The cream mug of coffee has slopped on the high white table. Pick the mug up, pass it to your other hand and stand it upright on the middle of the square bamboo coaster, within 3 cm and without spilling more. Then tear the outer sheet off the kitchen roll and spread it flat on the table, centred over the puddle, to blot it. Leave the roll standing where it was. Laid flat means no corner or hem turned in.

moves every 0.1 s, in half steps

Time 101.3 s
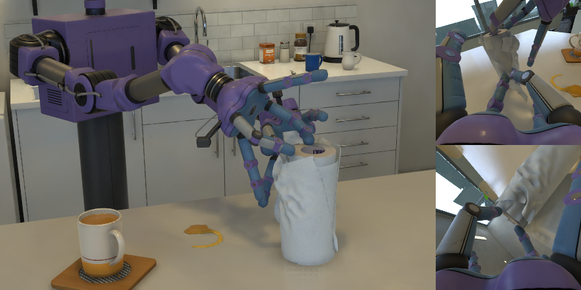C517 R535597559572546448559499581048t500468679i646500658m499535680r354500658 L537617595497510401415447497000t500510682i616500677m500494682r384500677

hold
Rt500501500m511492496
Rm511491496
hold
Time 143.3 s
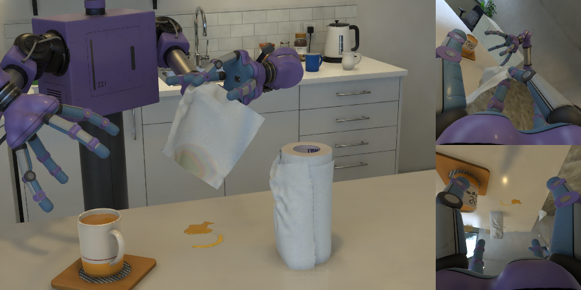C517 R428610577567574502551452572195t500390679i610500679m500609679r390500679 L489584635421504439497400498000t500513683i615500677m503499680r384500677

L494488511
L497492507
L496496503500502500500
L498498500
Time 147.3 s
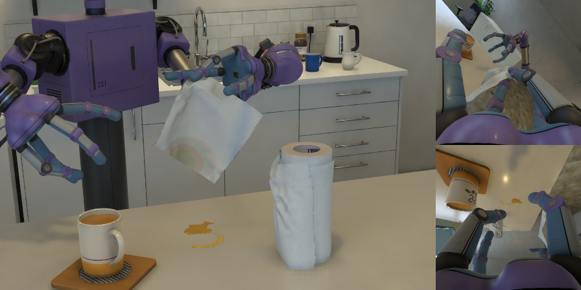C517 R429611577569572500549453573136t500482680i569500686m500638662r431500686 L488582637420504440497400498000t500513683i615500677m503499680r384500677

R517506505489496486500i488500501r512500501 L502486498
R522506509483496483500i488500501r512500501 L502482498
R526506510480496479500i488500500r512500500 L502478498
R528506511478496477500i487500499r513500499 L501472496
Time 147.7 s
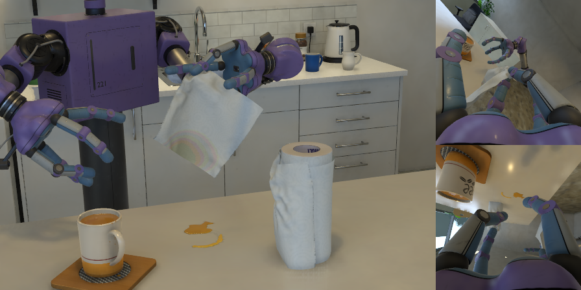C517 R435612579578562494540456580134t500485679i555500687m500638662r445500687 L488578636420504440497400498000t500513683i615500677m503499680r384500677

R528506511476496478500i487500499r513500499 L501466494
R527506514474496480500i488500499r512500499 L501464496
R527506514475496482500i488500499r512500499 L501460496
R527506514475498482500i488500498r512500498 L503464491
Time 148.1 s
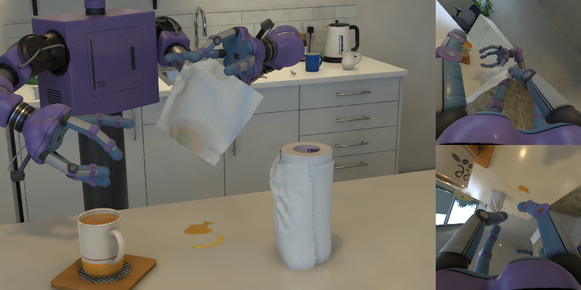C517 R441613582586549486533467589134t500485679i541500685m500638662r459500685 L488570635420504440497400498000t500513683i615500677m503499680r384500677

R525506514473498482500i488500498r512500498 L502466489
R523506518471498485500i488500498r512500498 L500470488
R526508520471500485500i488500497r512500497 L500472486500498502500
R524510522471502487500i488500497r512500497 L499478484
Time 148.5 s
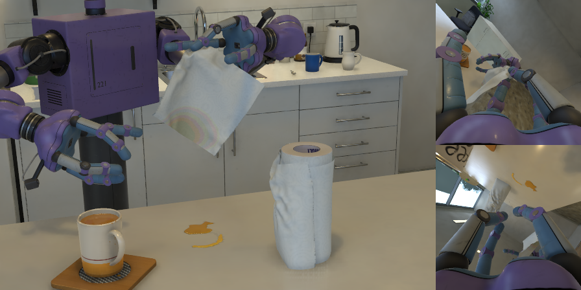C517 R446614585591535478530483594134t500485679i526500683m500638662r473500683 L489563632420504440498400497000t500513683i615500677m503499680r384500677

R522512525471502487500i488500496r512500496 L499482482
R531516525474504488500i490500497r510500497 L501486480498498500500
R539518524476508488500 L500490478
R544518523480508489500 L498494478500498500500
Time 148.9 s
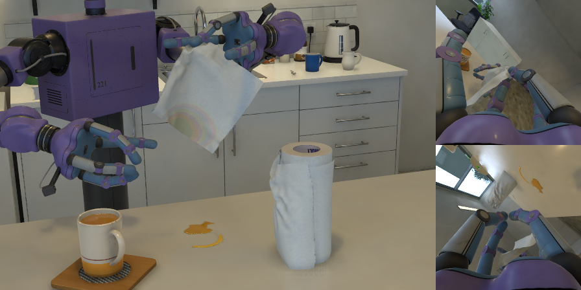C517 R454617590592523469533499595134t500485679i515500679m500638662r484500679 L489561627420503440498400498000t500513683i615500677m503499680r384500677

R548516520484508490500 L499492480
R552516518488510490500 L499494482500498500500
R555518515490512489500 L501494482500496500500
R557518515490512491500 L499494482
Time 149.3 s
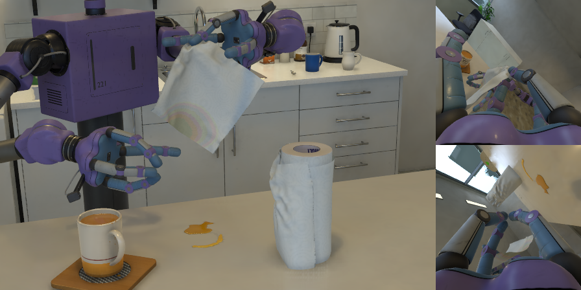C517 R465620594591513460539505592134t500485679i515500679m500638662r485500679 L488559623421503439498400498000t500513683i615500677m503499680r384500677

R559516514490512491500 L499494482
R559518514490512491500 L499496480
R553516513490510491500 L499496482500498500500
R538514510493508495500 L499494484
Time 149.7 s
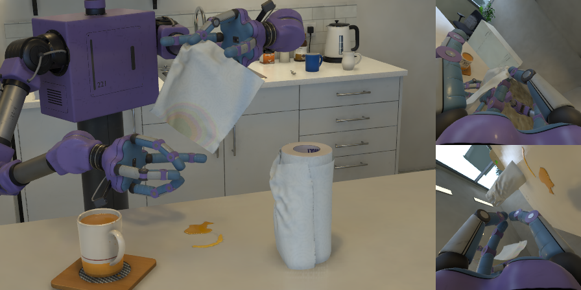C517 R477623596588505453546509588134t500485679i515500679m500638662r485500679 L488558620422503438498400498000t500513683i615500677m503499680r384500677

R521508507 L500494486
R509502503500502498500 L498496488500498500500
L500498490
L501500494
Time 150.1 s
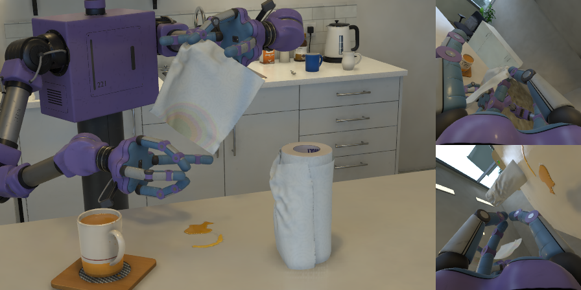C517 R478624597587503452548509587134t500485679i515500679m500638662r485500679 L488558617422503438498400498000t500513683i615500677m503499680r384500677

L499498496
L500500498
R500502500
hold
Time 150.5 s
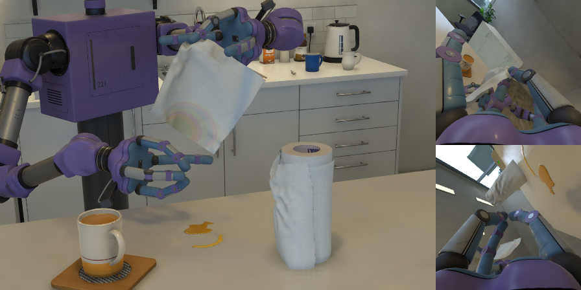C517 R478624597587503452548509587134t500485679i515500679m500638662r485500679 L488558617422503437498400498000t500513683i615500677m503499680r384500677

hold
hold
hold
hold
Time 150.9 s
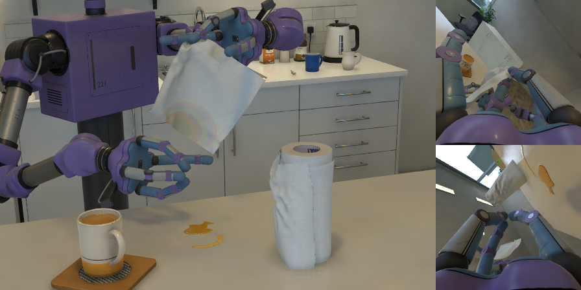C517 R478624597587503452548509587134t500485679i515500679m500638662r485500679 L488558617422503437498400498000t500513683i615500677m503499680r384500677

hold
hold
hold
R500498500 L500502500
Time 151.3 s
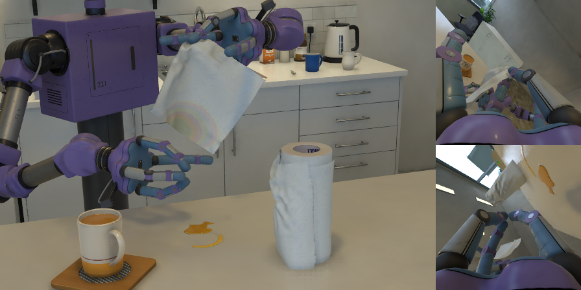C517 R478624597587503452548509587134t500485679i515500679m500638662r485500679 L488558617422503437498400498000t500513683i615500677m503499680r384500677

R502496498504500497500 L500504498
R503494493507502495500 L500508498
R503494491509504494500 L497510496
R502492489513504494500 L497516496
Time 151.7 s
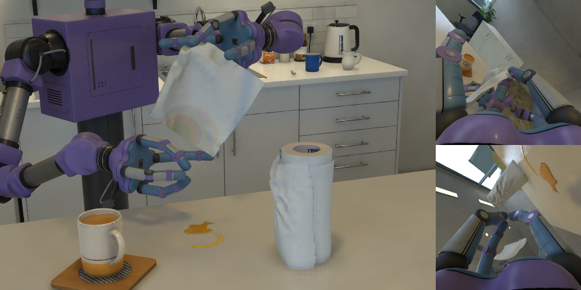C517 R479623595587503450550502587134t500485679i515500679m500638662r485500679 L487560616422503437498400498000t500513683i615500677m503499680r384500677

R504488487517504491500 L495520497
R506486485518504489500 L497522496
R508488485516504489500 L497522496
R507488483515504491500 L495520495502498498500
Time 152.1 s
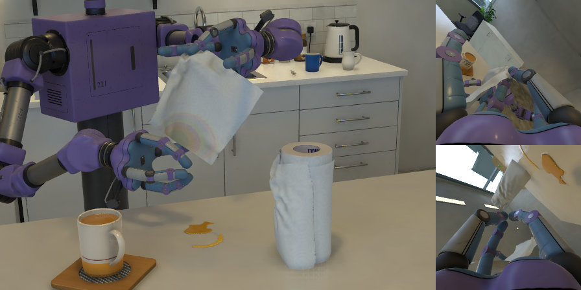C517 R480620592586503448551487585134t500485679i515500679m500638662r485500679 L487564616422503437498400498000t500513683i615500677m503499680r384500677

R509486478511506494500 L495522495
R509486472508506497500 L495522495
R510484466504504497500 L495522495
R509486460500504500500 L495522493
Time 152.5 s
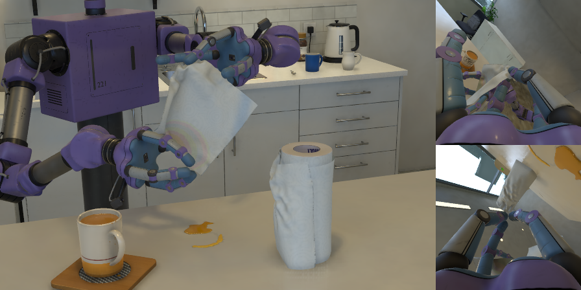C517 R482617585584503446554482582134t500485679i515500679m500638662r485500679 L486569614423504437497400497000t500513683i615500677m503499680r384500677

R511486458496504503500 L495524493
R511484458494504503500 L495522495500498500500
R511484458496504503500 L493522493
R509486458496506503500 L493524493
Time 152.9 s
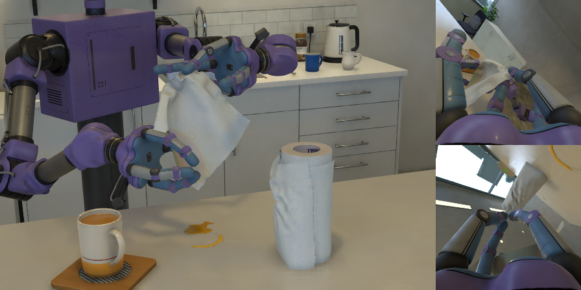C517 R485613576583503444556485581134t500485679i515500679m500638662r485500679 L484574613423504436497400497000t500513683i615500677m503499680r384500677

R506488461494506503500 L495522495
R502490463494506503500 L495524497
R500492464496506503500 L495524495
R498494466496506503500 L495524495
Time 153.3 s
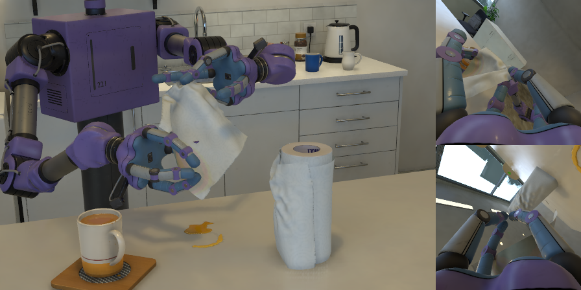C517 R485611568580503440559489580134t500485679i515500679m500638662r485500679 L483579612423504436497400497000t500513683i615500677m503499680r384500677

R496492466496506503500 L495524497
R497494468497506505500 L497526496
R497494468495506505500 L497524496
R498496474496506503500 L497518496
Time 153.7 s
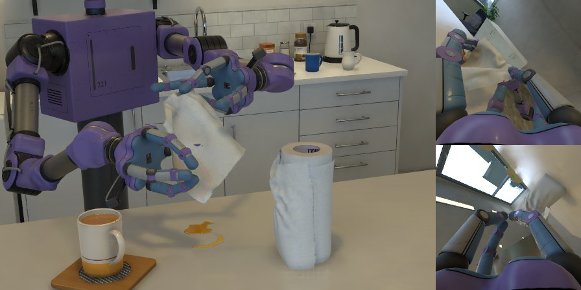C517 R484610561578504437563494578134t500485679i515500679m500638662r485500679 L482584611423504436497400497000t500513683i615500677m503499680r384500677

R499496480498504500500 L497516496
R500496486498504502500 L498510498500500500500
R498498490 L500506500
hold
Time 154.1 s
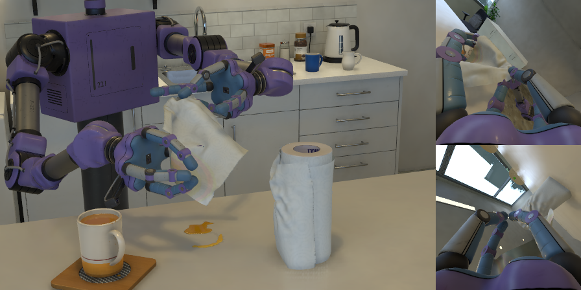C517 R484609558577504436564495576134t500485679i515500679m500638662r485500679 L482586611423504436497400498000t500513683i615500677m503499680r384500677

hold
hold
R500500500
hold
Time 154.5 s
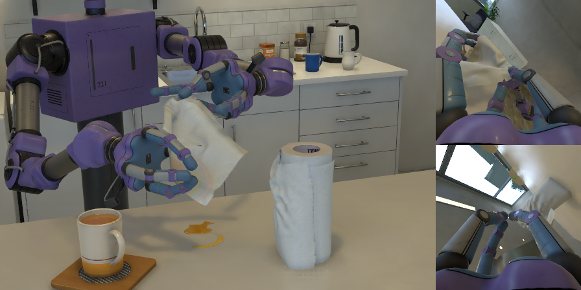C517 R484609558576504436564495576134t500485679i515500679m500638662r485500679 L482586611423504436497400497000t500513683i615500677m503499680r384500677

hold
R500500498 L500502500
R499500496498502500500 L500506500
R499500494 L502512500
